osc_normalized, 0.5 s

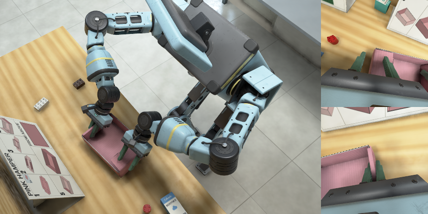R 630 -118 826, 61 8 -79, 11 -99 -1, 10. L 602 112 889, 67 10 -74, 14 -99 0, 51. Base. Camera 828 610 2146, -33 -41 -85, -78 62 0

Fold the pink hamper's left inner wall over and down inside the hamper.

[0.000, 0.000, 0.000, 0.000, 0.000, 0.000, 0.86, 0.011, -0.046, -0.221, -0.018, 0.076, -0.002, 0.06, 0.000, 0.000, 0.000]
